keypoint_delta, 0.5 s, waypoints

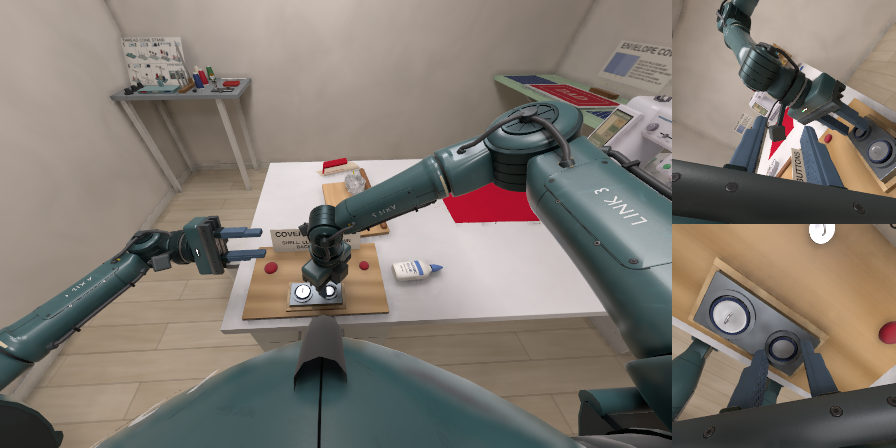R -17 499 277, 1 100 -1, 63 0 78, 36. L -158 351 290, 100 -1 5, 3 94 -33, 38. Base. Camera 558, 0 71 70, 100 0 0

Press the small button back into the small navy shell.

R464485590515501517486500482 L500500500 B500500500
